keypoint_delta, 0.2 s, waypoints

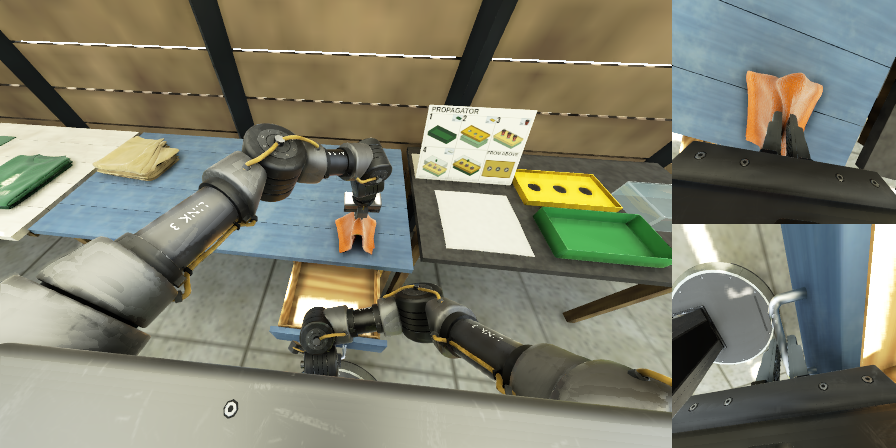R -29 803 104, 2 98 18, 11 -18 98, 12. L 80 595 500, 0 97 26, 100 1 -2, 8. Base. Head 5 52. Camera 1511, 0 79 61, 100 0 0

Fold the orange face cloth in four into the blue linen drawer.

R499501496500497509497502486 L499480497496500500505500500 B500500500
